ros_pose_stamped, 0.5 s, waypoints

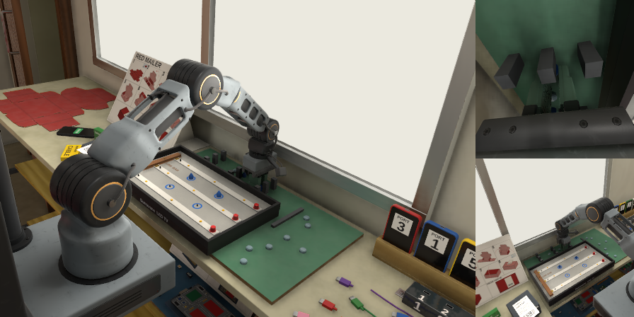R 613 68 26, 0 0 -100, -100 -1 0, 14. Base. Camera -227 -667 698, 63 62 -47, 72 -69 6
pose: {position: {x: 0.6130, y: 0.0680, z: 0.0261}, orientation: {x: -0.711, y: 0.704, z: 0.000, w: 0.000}}
gripper: {position: 0.0138}
base: {forward: 0.0000, left: 0.0000, turn_left: 0.000}

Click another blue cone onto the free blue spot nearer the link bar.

pose: {position: {x: 0.5994, y: 0.0773, z: 0.0579}, orientation: {x: -0.711, y: 0.704, z: 0.000, w: 0.000}}
gripper: {position: 0.0000}
base: {forward: -0.0001, left: 0.0000, turn_left: 0.000}
